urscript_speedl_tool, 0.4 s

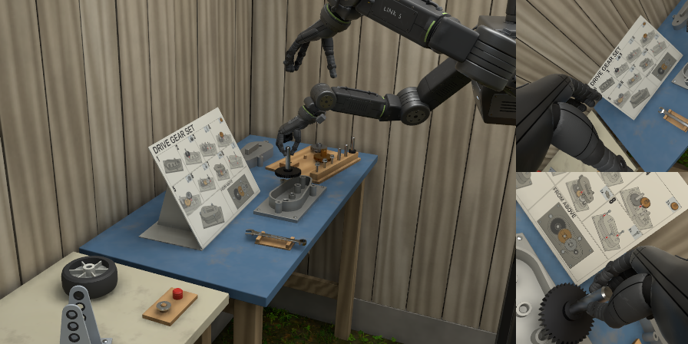R 110 637 1790, 0 100 0, -100 0 4, 7, tips 13 30 104, 21 50 105, 5 49 104, -8 35 47, -18 35 43. L 127 278 1315, 0 100 0, 79 0 -61, 81, tips 13 10 103, 18 -89 104, 3 -90 105, -11 -90 102, -24 -88 86. Base. Camera 782, 1 37 93, 100 -2 0

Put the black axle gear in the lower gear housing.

speedl(in_tool([0.175, 0.016, 0.007, 0.00, -0.02, -0.37]), a=5) # right
rq_move(255) # right
set_thumb([0.000, 0.000, 0.000]) # right
set_index([0.000, 0.000, 0.000]) # right
set_middle([0.000, 0.000, 0.000]) # right
set_ring([0.000, 0.000, 0.000]) # right
set_little([0.000, 0.000, 0.000]) # right
speedl(in_tool([-0.001, 0.001, 0.000, 0.00, 0.00, 0.00]), a=5) # left
rq_move(0) # left
set_thumb([0.000, 0.000, 0.000]) # left
set_index([0.000, 0.000, 0.000]) # left
set_middle([0.000, 0.000, 0.000]) # left
set_ring([0.000, 0.000, 0.000]) # left
set_little([0.000, 0.000, 0.000]) # left
set_base([0.000, 0.000, 0.000])
